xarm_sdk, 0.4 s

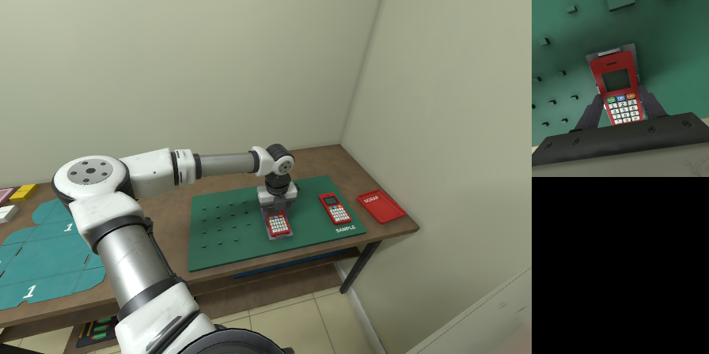R 617 -228 43, 0 0 -100, -18 -98 0, 62. Base. Camera 247 -34 569, 69 -30 -66, -40 -92 0
arm.set_servo_cartesian([617.1, -228.5, 42.7, -180.0, 0.0, -10.4])
arm.set_gripper_position(476)
base.move(0.0, 0.0, 0.0)

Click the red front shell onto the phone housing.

arm.set_servo_cartesian([617.0, -229.0, 36.5, -179.9, -0.1, -10.4])
arm.set_gripper_position(398)
base.move(0.0, 0.1, 0.0)
